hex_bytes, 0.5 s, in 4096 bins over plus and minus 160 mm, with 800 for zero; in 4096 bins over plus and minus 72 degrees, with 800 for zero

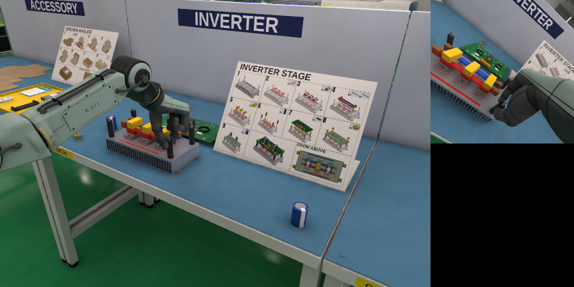R -128 418 814, 2 100 3, 55 -3 84, 7, tips 20 37 149, 22 71 150, 8 54 76, -13 52 67. Base. Camera 517, 0 46 89, 100 0 0

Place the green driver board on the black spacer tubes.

801809693800800800DBB7F17C28017F087F8038017FA8768007D0870800800800
